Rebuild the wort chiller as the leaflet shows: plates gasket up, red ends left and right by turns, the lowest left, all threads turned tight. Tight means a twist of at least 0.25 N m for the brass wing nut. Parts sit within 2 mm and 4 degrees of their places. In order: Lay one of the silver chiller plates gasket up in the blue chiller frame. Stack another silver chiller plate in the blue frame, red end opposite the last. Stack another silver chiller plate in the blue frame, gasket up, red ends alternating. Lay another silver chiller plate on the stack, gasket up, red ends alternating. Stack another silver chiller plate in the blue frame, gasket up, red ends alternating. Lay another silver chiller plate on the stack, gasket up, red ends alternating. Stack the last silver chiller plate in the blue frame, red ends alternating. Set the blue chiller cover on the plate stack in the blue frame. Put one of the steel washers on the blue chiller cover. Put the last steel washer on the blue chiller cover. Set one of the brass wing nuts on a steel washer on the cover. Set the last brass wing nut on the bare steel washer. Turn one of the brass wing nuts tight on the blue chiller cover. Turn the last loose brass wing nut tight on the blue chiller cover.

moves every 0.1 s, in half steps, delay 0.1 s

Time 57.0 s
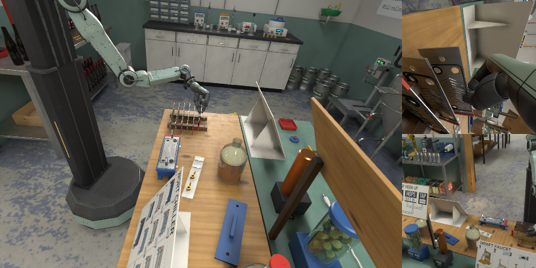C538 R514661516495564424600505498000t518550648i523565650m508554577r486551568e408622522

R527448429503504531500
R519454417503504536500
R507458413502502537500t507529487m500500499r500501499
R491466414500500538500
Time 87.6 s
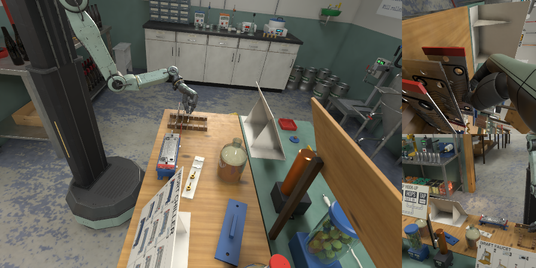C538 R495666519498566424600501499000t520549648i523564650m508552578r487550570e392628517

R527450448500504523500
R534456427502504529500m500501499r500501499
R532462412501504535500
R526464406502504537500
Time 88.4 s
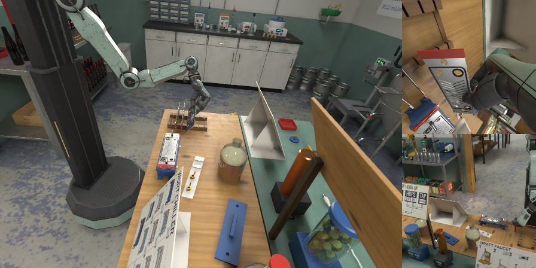C538 R503649487467559426589544495000t519549648i523564650m508554576r487551568e414620512

R478492405502500537500
R471500408500500538500
R467508412499500536500
R464516416499498536500
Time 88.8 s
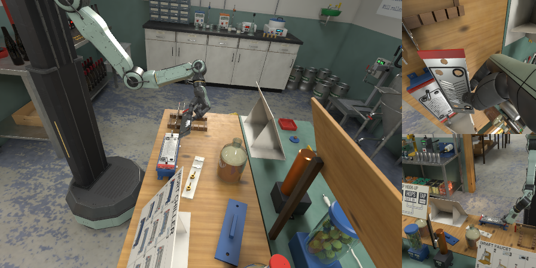C538 R497648462449546427570571496000t519549648i523564650m508554576r487551568e423615502

R461524423500498538500
R463530429499498536500
R467532436498498534500
R470534444497498533500
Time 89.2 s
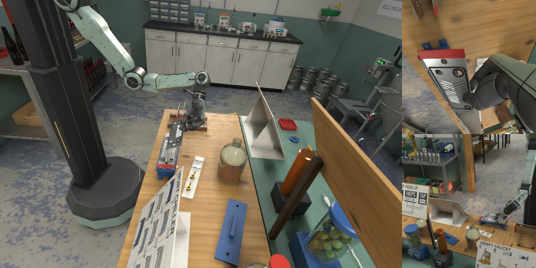C538 R488653445439529426547588496000t519549648i523564650m508554576r487551568e427612495

R478528462497498525500
R487520475499498517500
R494510490
hold
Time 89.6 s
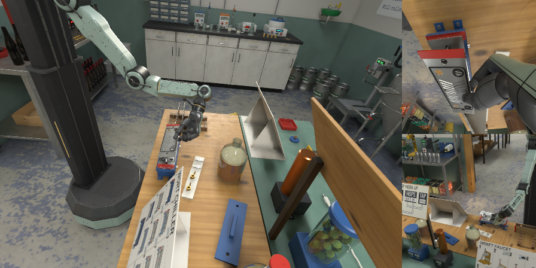C538 R483658437436517425531595495000t519549648i523564650m508554576r487551568e430609493

R498500501500500500500
hold
Rt506530486
hold
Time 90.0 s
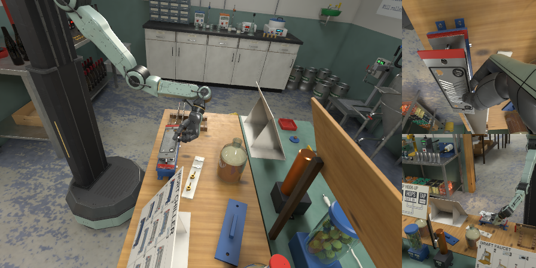C538 R483658437436517425531595495000t519549648i523564650m508554576r487551568e430609492

R500502500
R500504500499500503500
R500508500500500504500
R500512500500498504500
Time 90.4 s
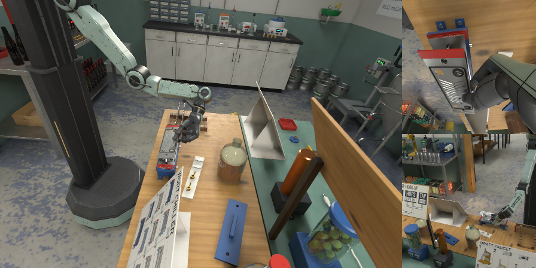C538 R483659437436516425530595495000t520549648i523564650m508554576r487551568e430609492

R499516498500498504500
R500516500499500503500
R500514500
R500512500
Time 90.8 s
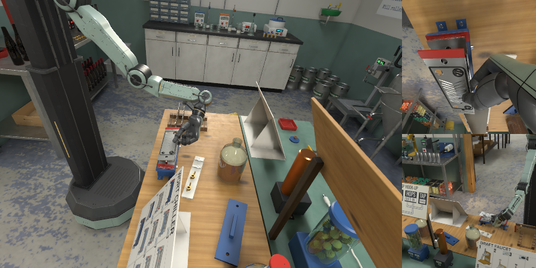C538 R483662437436514425527596495000t520549648i523564650m508554576r487551568e432607492

R500510500
R500506500
R500502500
hold
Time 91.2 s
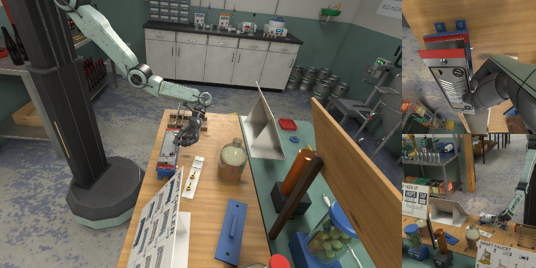C538 R483664437436514425527596495000t520549648i523564650m508554576r487551568e433607492

hold
R500502500501500497500
R500502500501500494500
R498502501501500490500
R498502501499500487500t505523490i504476489
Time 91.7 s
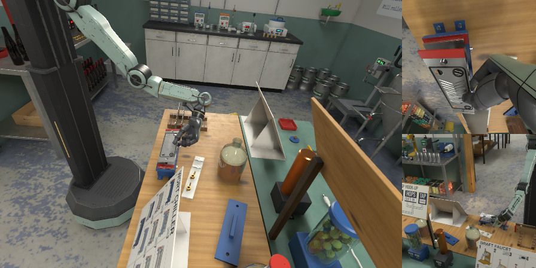C538 R483664437436516425529595495000t520549648i523564650m508554576r487551568e432608492

R497502499499500484500t501508497i501492497
R499502498500500486500t500499500i500501500
R499502498498500489500
R500502500499500494500
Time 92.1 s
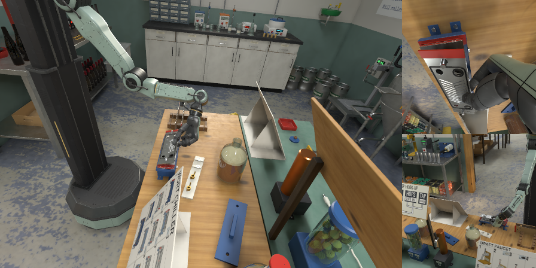C538 R483665437438523425540592495000t519548648i522566650m508554576r487551568e426613493

Rt500499500i500500499
Rt500498500i500502500
Rt500494500i499505500m500499503r500499503
Ri499506500m500499504r500498507
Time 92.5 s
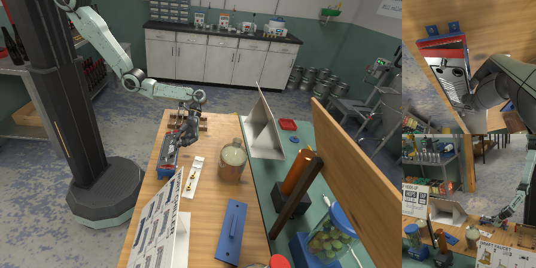C538 R483666437439524425543590495000t519546648i522568650m508554576r487551568e424614493

Rm500499509r500497508
Ri499503500m500500506r500499507
Rm500501505r500500505
R503500501i499502500m500500503r500500503
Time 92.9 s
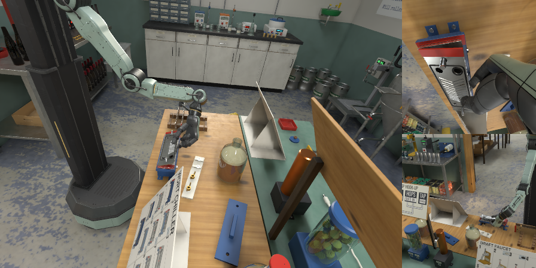C538 R483666437439524425543590495002t519541648i522572650m508553584r487548576e424614493

R508500502m500500503
R515500502i499502501
R522498505501500497500m500500502
R526494512
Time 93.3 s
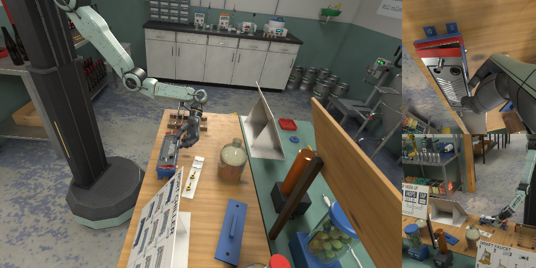C538 R485666437439524425542590495004t519541648i521574650m508553588r487548579e426612493

R527492521500500493500t500499501
R524490539502500485500t500499500i500498499
R519486557502498477500
R509486572501498471500
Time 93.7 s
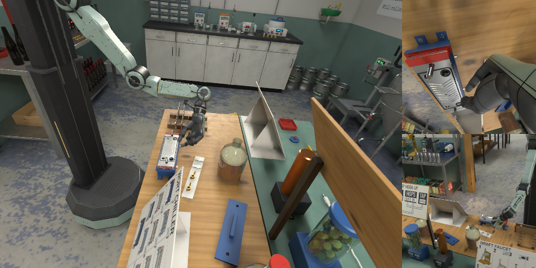C538 R491664442441529425548587496005t519540649i521574651m508553589r487548579e429611495

R503488581502500466500
R500488587501500464500
R498490588499500465500
R496492592500500467500
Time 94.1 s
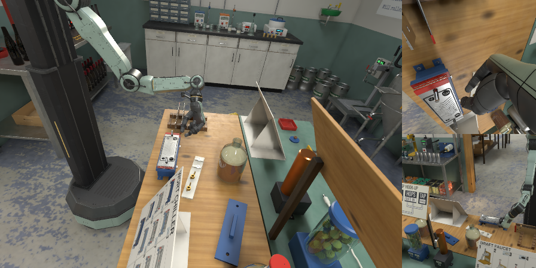C538 R493662460451544425569572497004t519540648i521573650m508553589r487548579e417619502

R493494594500500467500
R488496595499500465500
R487500596499500465500
R487502596499500465500
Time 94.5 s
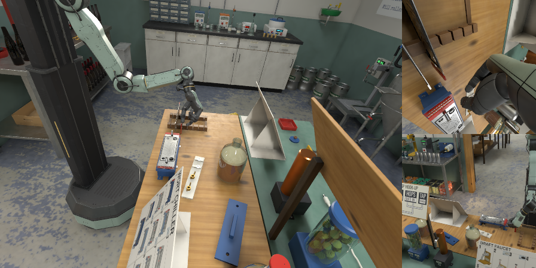C538 R492661481465556425586551498004t519540648i521573650m508553589r487548579e404625509

R485504594499500465500
R483508591500500467500
R483512586500500467500
R484512581500500467500
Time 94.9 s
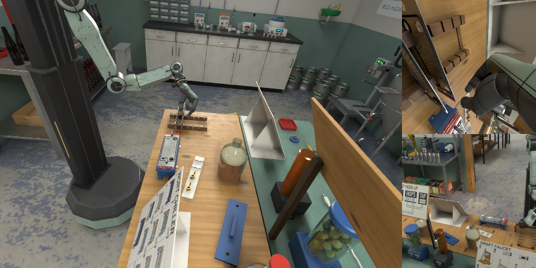C538 R489662505484564425597522498004t519540648i521573650m508553589r487548579e390629513

R483512572502500468500
R488512552502500477500
R494508532500500486500
R498504515
